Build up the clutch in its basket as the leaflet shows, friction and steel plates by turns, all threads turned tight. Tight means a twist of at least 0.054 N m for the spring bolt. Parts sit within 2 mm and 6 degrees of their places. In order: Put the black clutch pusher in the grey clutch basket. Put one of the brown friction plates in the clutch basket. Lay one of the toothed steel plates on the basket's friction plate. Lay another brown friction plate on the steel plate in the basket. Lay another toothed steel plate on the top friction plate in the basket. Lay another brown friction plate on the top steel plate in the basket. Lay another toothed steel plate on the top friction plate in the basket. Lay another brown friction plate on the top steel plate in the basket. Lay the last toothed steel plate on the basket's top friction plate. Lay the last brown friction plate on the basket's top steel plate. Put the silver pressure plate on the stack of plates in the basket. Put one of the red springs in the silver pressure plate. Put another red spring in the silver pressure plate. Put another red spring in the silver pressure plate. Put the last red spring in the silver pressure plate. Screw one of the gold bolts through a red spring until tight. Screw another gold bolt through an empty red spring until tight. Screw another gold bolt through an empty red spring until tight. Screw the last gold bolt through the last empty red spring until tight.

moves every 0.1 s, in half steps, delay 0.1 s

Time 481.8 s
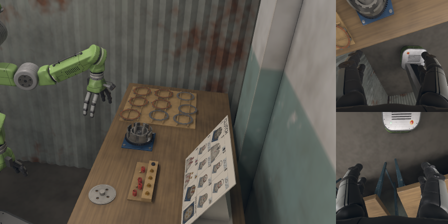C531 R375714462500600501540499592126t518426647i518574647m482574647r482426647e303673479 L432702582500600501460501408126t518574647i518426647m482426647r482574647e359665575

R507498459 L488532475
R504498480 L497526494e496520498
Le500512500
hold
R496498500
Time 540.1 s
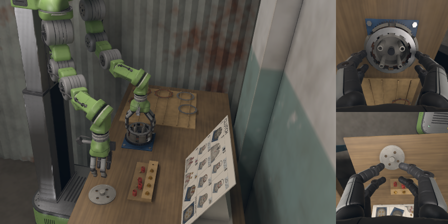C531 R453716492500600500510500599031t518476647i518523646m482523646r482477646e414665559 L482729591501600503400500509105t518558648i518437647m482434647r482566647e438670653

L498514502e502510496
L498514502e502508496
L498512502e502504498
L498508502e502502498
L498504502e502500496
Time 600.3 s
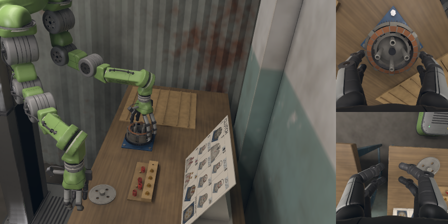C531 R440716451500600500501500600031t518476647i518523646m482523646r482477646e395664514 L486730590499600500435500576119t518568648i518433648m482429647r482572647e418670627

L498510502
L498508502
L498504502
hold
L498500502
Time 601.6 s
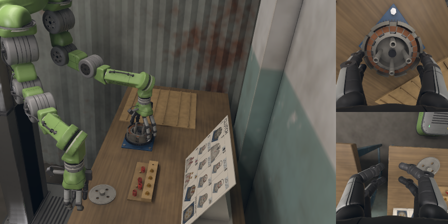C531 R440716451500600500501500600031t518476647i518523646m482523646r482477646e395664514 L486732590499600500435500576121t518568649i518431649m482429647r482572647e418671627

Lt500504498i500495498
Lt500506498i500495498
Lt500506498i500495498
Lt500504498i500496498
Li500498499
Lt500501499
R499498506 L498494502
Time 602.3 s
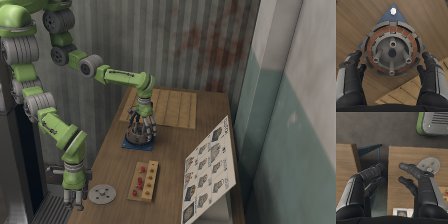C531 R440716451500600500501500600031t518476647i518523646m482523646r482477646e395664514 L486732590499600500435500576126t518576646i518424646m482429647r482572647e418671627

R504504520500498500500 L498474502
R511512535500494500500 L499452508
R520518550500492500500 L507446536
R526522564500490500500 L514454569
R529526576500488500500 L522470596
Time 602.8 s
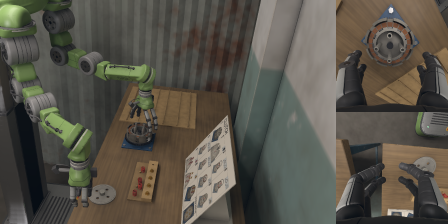C531 R444719459500600500497500600031t518476647i518523646m482523646r482477646e395666518 L487723595500600500435500576126t518576646i518424646m482429647r482572647e418668629

R531530582500486500500 L528484612
R533532583500486500500 L528492616
R533532583500486500500 L528492614
R531532580500486500500 L528492614
R528528574500488500500 L528492616
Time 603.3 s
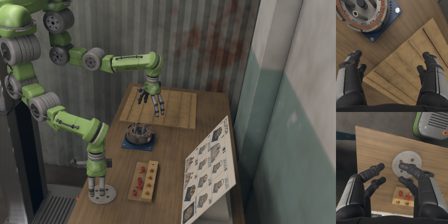C531 R452728481499600499484501599031t518476647i518523646m482523646r482477646e394673529 L495719624499600499435500576126t518576646i518424646m482429647r482572647e420667640

R523524562502490498500e501508516 L526492616e522506540
R518522551502492498500 L528490614
R509520533 L528492614
R506516518500496500500 L528492612
R501514508 L525492604
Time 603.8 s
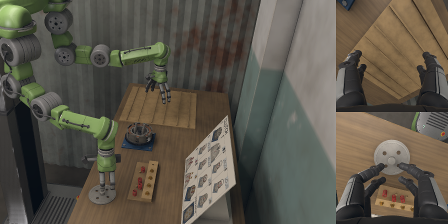C531 R458734494500600499477501597031t518476647i518523646m482523646r482477646e393677536 L502718655499600499436500576126t518576646i518424646m482429647r482572647e426666651

R498508502 L522492592502500498500
R496504500 L516494573
R498502500 L510494549
L504496526
hold
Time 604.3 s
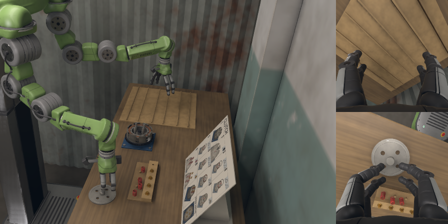C531 R458736495500600499476500597031t518476647i518523646m482523646r482477646e393678536 L507716675499600499436500576126t518576646i518424646m482429647r482572647e432663660

hold
hold
hold
hold
L498498498
hold
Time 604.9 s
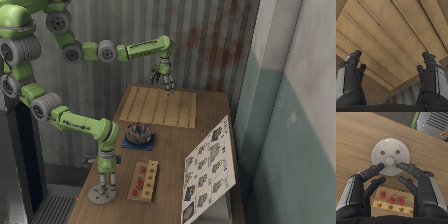C531 R458736495500600500476500597031t518476647i518523646m482523646r482477646e393678536 L508716675500600500436500576126t518576646i518424646m482429647r482572647e432663661

hold
hold
R496514496
R494528495500498498500
R496528496
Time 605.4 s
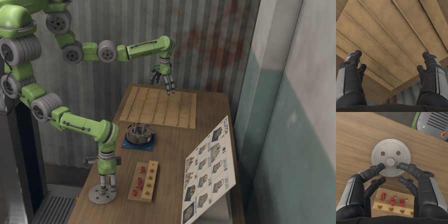C531 R458739494500600500476500597031t518476647i518523646m482523646r482477646e393678536 L508716675500600500436500576126t518576646i518424646m482429647r482572647e432663661

R498520498
R498512498500500500500
R498508500
hold
hold
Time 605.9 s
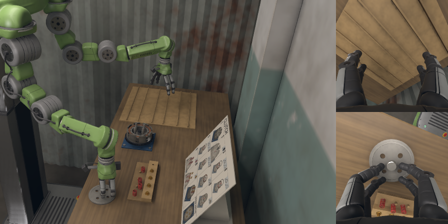C531 R458743494500600500475500597031t518476647i518523646m482523646r482477646e392680536 L508716675500600500436500576126t518576646i518424646m482429647r482572647e432663661

hold
Rt500503500i500498500m500497500r500502500
Rt500509500i500492500m500492500r500508500
Rt500504500i500498500m500498500r500502500
Rt500507497i500490497m500490497r500510497
Rt500513494i500480492m500480492r500519492
Rt500521490i500470485m500470485r500529486
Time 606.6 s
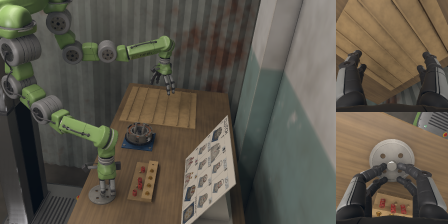C531 R458743494500600500475500597020t518482646i518518646m482518646r482482646e392680536 L508716675500600500436500576126t518576646i518424646m482429647r482572647e432663661

R498494500i500471485
R498472502t500522490i500470485m500482490r500518491
R501450512
R512442541500504500500
R520446573500508500500
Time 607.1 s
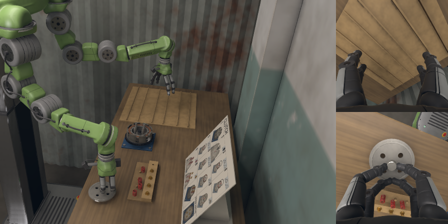C531 R458738495500600500475501597016t518485645i518516645m482505641r482495641e392679536 L508716675500600500436500576126t518576646i518424646m482429647r482572647e432663661

R528454592500510500500 L498500500
R531462604500512502500
R533466608502512502500
R533466608502512500500
R533466606502512500500
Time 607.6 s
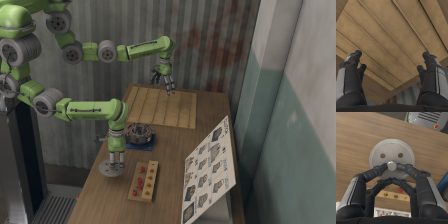C531 R465727518500600499484501599016t518485645i518516646m482505642r482495641e393676543 L508716675500600500436500576126t518576646i518424646m482429647r482572647e432663661

R533466606502510500500
R531468606502510500500e530484525
R531470606502512500500e532482527
R531476608502512500500e537486531
R534482610502512500500e539488533
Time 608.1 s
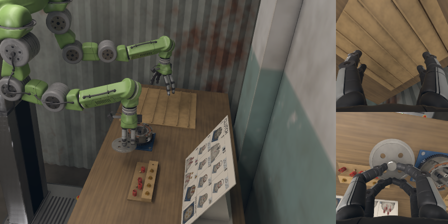C531 R474718547500600499495501600016t518485645i518516646m482505642r482495641e399673551 L508716675500600500436500576126t518576646i518424646m482429647r482572647e432663661

R533486608502512500500e543494536 Le504498500
R531492606500510500500
R529496600502510500500
R528498590502510498500
R520504569502508498500
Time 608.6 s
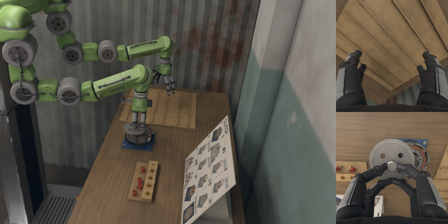C531 R483716576499600499505501600016t518485645i518516646m482505642r482495641e410671561 L508716675500600500436500576126t518576646i518424646m482429647r482572647e432663661

R512508545
R506512520502502498500
R500512504
R498508498
hold
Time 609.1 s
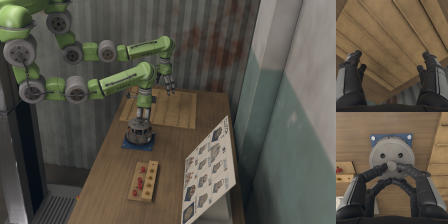C531 R487719587500600499509501600016t518485645i518516646m482505642r482495641e414672566 L508716675500600500436500576126t518576646i518424646m482429647r482572647e432663661

R498500498
hold
hold
hold
hold
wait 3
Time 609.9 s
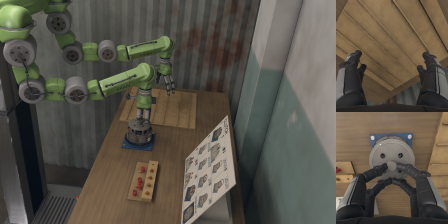C531 R487719587500600499509501600016t518485645i518516646m482505642r482495641e414673566 L508716675500600500436500576126t518576646i518424646m482429647r482572647e432663661

R498500496502500502500
R497500494
R498500496
R498502498
R498504498
R498506498t500520491i500469484
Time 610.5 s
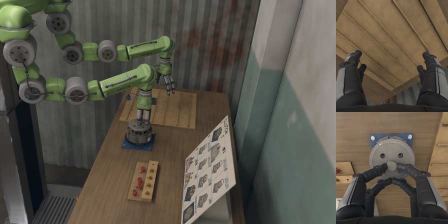C531 R487720586499600500509500600016t518485645i518516646m482505642r482495641e414673565 L508716675500600500436500576126t518576646i518424646m482429647r482572647e432663661

R498504498
R498502498
R498500498
hold
hold
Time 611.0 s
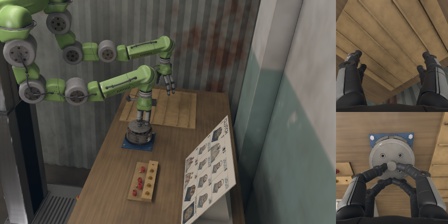C531 R487722586499600500509500600016t518484646i518516645m482505642r482495641e414674565 L508716675500600500436500576126t518576646i518424646m482429647r482572647e432663661

R498504498
R498512498
R496516498
R496518498
R498518498
R498514498
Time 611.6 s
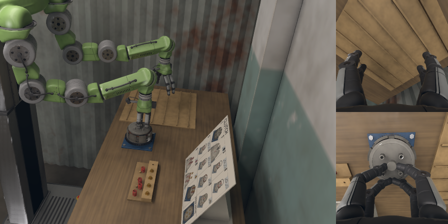C531 R487725586499600500509500600016t518484646i518516645m482505642r482495641e414676565 L508716675500600500436500576126t518576646i518424646m482429647r482572647e432663661

R498508498
R498504498
hold
hold
hold
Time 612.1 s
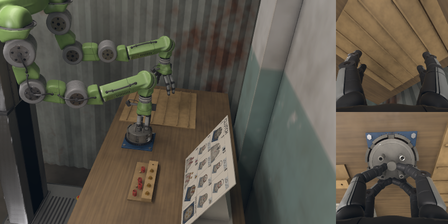C531 R487728586499600500509500600016t518484646i518516645m482505642r482495641e414677565 L508716675500600500436500576126t518576646i518424646m482429647r482572647e432663661

hold
hold
R496500496
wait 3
Rt500511496i500483494m500491496r500509496
Rt500499500i500499500m500499500r500501500
Ri500501500m500501500r500499500
Rt500499500i500501500m500501500r500499500
Rt500498500i500501500m500502500r500498500
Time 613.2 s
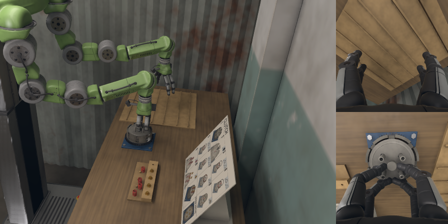C531 R487728586499600500509500600020t518483646i518518646m482507642r482493642e414677565 L508716675500600500436500576126t518576646i518424646m482429647r482572647e432663661

Rt500497500i500502500r500498500
Rt500497500m500502500r500498500
Rt500499500i500502500r500498500
Rm500506501r500495501
Rt500499500m500509502r500492502
Rm500510503r500491503
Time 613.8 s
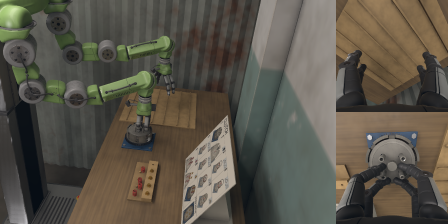C531 R487728586499600500509500600025t518480646i518521646m482512643r482489643e414677565 L508716675500600500436500576126t518576646i518424646m482429647r482572647e432663661

Rm500508503r500492503
hold
Ri500501500m500503501r500497501
Rr500498501
R498486498500498500500t500501500i500497500m500498500r500502500
R498462496500496500500t500505499i500492498m500492498r500507498
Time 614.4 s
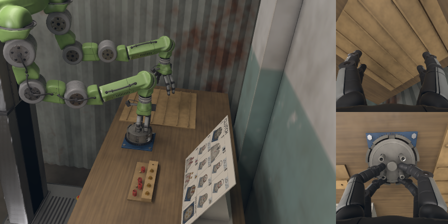C531 R487728586499600500509500600027t518479646i518522646m482521646r482479646e414677565 L508716675500600500436500576126t518576646i518424646m482429647r482572647e432663661

R498452478500484500500t500501500i500498500m500498500r500502500
R498464448500462500500t500499501i500502501m500502501r500498501e500468480 Le504502500
R498482426500442500500i500504501
R499498416500434500500
R497510414500432500500m500501500
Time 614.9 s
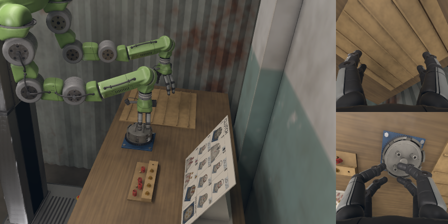C531 R487720577500600500483500599024t518480647i518520647m482520647r482480647e413671561 L508716675500600500435500576126t518576646i518424646m482429647r482572647e432663661

R495512414500432500500
R495512414498432500500
R492512412498432500500
R490512412498432500500
R490512412500432498500
